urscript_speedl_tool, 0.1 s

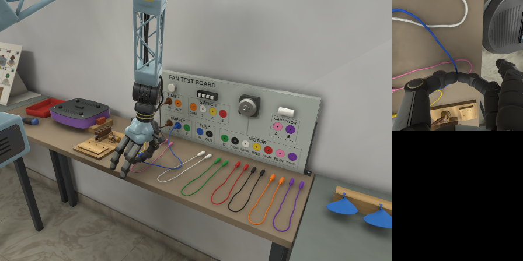R -195 571 871, -16 99 3, -66 -9 -74, 0, tips 0 -12 158, 30 94 176, 0 7 161, -30 94 176. Camera 601, 1 45 89, 100 -2 0

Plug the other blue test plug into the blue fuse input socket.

speedl(in_tool([0.029, -0.004, 0.052, 0.00, 0.00, 0.00]), a=5)
rq_move(255)
set_thumb([0.000, -0.012, 0.003])
set_index([0.000, 0.011, -0.008])
set_middle([0.000, 0.000, 0.000])
set_ring([0.000, 0.016, -0.011])
